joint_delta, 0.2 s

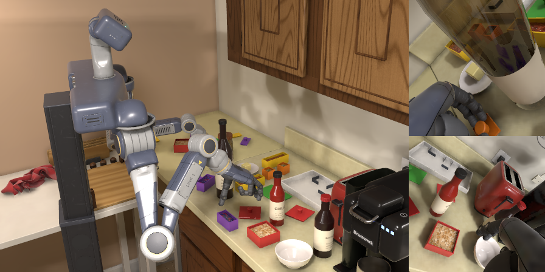R joints 81 42 -74 135 39 -98 26, 379 -255 200, 0 0 -100, 100 0 0, 96, tips 15 -12 123, 23 106 124, 6 106 125, -10 40 66, -22 39 60. L joints 86 39 -91 97 35 -58 6, 480 318 29, 0 0 -100, -100 7 0, 15, tips 15 -31 124, 24 -61 125, 6 -61 125, -10 -40 66, -21 -39 60. Torso joints 723. Base. Camera -53 -1490 971, 24 89 -39, 96 -28 -5

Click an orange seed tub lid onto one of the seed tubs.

Rt500500500i500500500m500500500r500500500l500500500 L501501500500501500499486t500497499i499500500m500501499r500500500l500500499 B500500500
